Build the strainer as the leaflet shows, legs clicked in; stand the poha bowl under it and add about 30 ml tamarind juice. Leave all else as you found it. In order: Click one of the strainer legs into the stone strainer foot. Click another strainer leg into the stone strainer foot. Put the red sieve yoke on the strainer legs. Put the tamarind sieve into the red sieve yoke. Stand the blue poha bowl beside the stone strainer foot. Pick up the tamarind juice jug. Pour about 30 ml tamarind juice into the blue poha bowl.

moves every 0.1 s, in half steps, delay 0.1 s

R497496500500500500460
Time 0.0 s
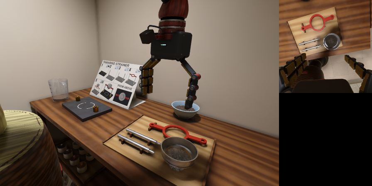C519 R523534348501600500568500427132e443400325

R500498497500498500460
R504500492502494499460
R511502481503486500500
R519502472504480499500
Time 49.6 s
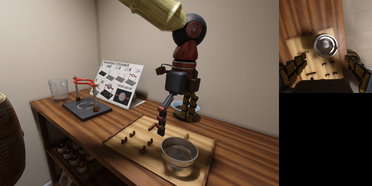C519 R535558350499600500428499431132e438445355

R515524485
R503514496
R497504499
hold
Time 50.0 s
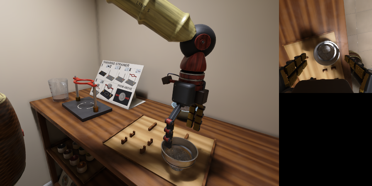C519 R538563347500600500427500432132e442451353

hold
hold
hold
hold
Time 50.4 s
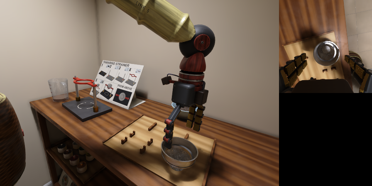C519 R538564347500600500427500432132e442452353

R495496503
R493494504
hold
R496496500
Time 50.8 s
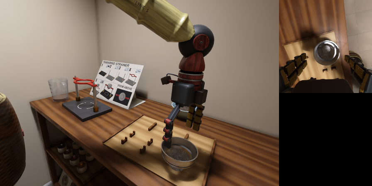C519 R538563348500600500427500432132e441451353

hold
hold
R496504497
R495516496
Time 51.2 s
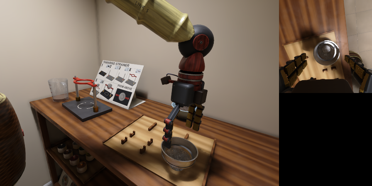C519 R538564348500600500427500432132e441451353

R494532494
R494540494500498500500
R495538496
R496532497
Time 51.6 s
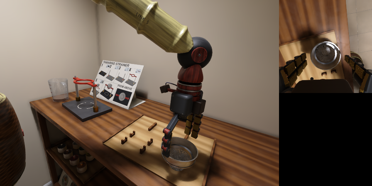C519 R537572346500600500428500431132e443455352

R497520499
R497508499
hold
R496498500
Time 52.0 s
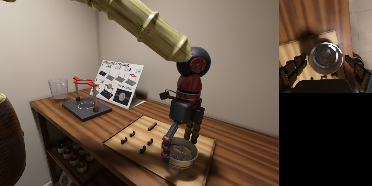C519 R538576346500600500428500431132e444458352

hold
hold
R497496499500500500460
R497496499500500500460
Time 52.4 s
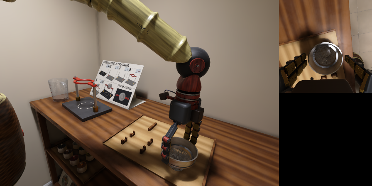C519 R537576346500600500428500431132e444458352

R497496499500500500460
hold
R497494499500500500460
R497494499500500500460
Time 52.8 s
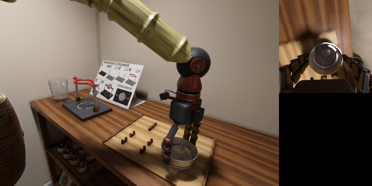C519 R537576346500600500428500431116e444458352

R496496500499500498460
R496496500499500498490
R496496500500500500490
R497488499500500500490
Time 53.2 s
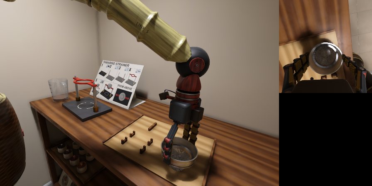C519 R537576346500600499428500431112e444457352

R498478501
R492456506
R483440511
R470428525
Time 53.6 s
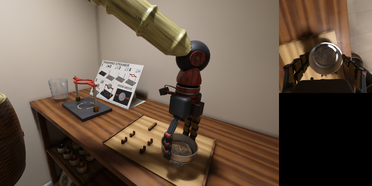C519 R537571347500600499428500431112e443455353

R456426537
R443428551
R434436560
R428444565
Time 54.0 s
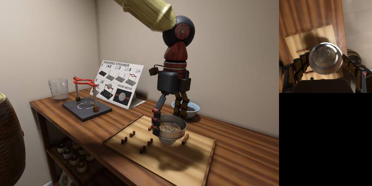C519 R527556356501600499428500431112e434440356

R425448567
R426452569
R424456570
R422458571
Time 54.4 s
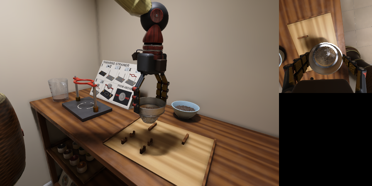C519 R512546371501600499428500431112e422426363

R420458572
R420462572
R420464572
R420464572
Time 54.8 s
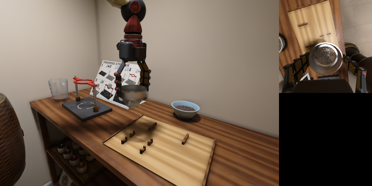C519 R496538386501600499428500431112e408416369

R421466574
R421468574
R420470572
R419470573
